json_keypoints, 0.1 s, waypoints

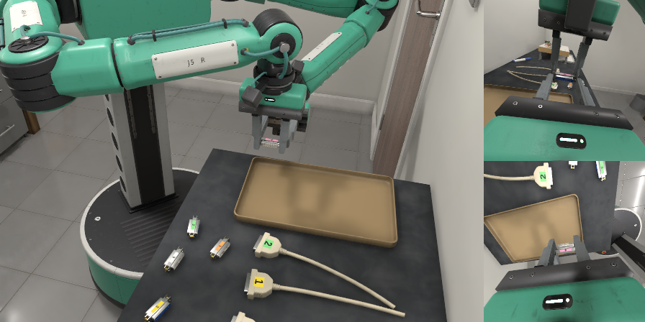R 608 47 142, 1 1 -100, -71 -70 -1, 37. L 583 72 132, 71 -71 0, -71 -71 0, 46. Camera 1162 -344 609, -69 41 -60, 50 86 2
{"right": {"points": [607.4, 46.3, 262.2, 628.6, 67.0, 142.4, 587.9, 26.9, 141.9]}, "left": {"points": [497.6, 156.5, 131.4, 559.5, 48.5, 131.6, 605.9, 95.2, 131.7]}}

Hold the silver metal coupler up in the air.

{"right": {"points": [607.1, 46.5, 262.4, 615.1, 54.3, 142.5, 600.7, 40.0, 142.3]}, "left": {"points": [504.3, 150.7, 132.3, 565.2, 42.2, 131.8, 612.1, 88.5, 131.4]}}
